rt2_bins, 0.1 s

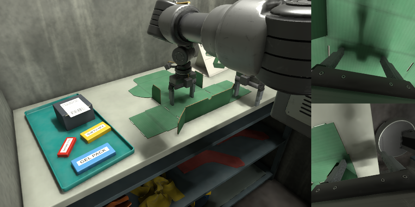R 428 -164 24, -1 0 -100, -100 -3 1, 96. L 591 57 15, 2 0 -100, 3 -100 0, 100. Base. Camera -79 560 523, 74 -40 -54, -50 -86 -4

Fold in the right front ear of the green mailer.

0 134 133 128 128 128 128 32 128 128 128 128 128 128 22 128 128 128
